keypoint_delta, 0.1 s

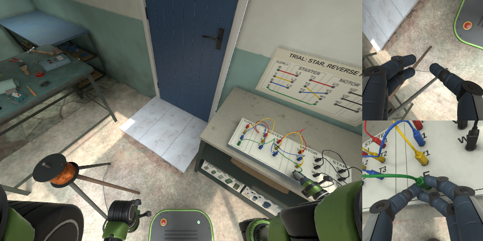R 600 759 225, 22 68 69, 75 34 -57, 0, tips 0 -10 145, 12 11 147, -12 -3 142. L -221 856 88, -7 90 43, 16 44 -89, 21, tips 0 20 145, 12 -19 147, -12 -19 147. Base. Head 0 53. Camera 1607, 0 80 61, 100 0 0

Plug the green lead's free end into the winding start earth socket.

R500511503500502499500502499t500522488i500473485m500491495 L500500500499498504501502496t500500500i500500500m500499500 B500500500
